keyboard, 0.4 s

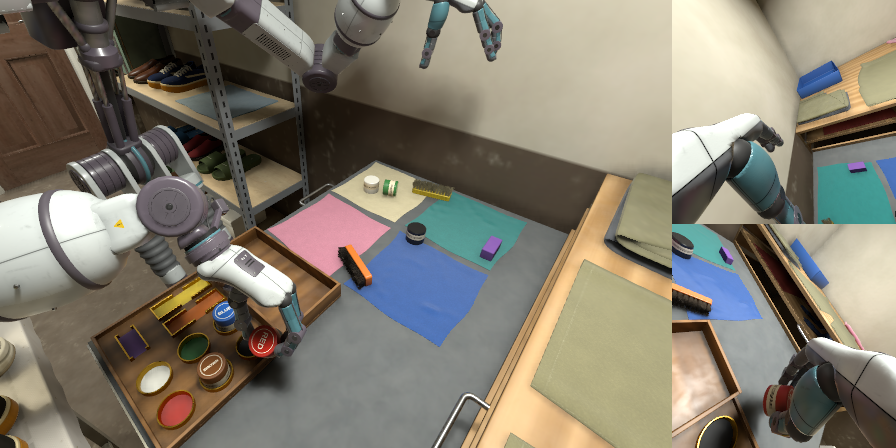R -124 486 296, -6 97 -25, 96 -1 -26, 42, tips 23 26 153, 30 88 155, 6 89 155. L 273 187 812, 17 98 -5, -94 18 29, 119, tips 21 14 152, 30 -130 154, 6 -130 154. Base. Camera 606, -1 64 77, 100 2 0

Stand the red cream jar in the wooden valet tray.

R> a73 r2 s35 k13 e7 j5 x15
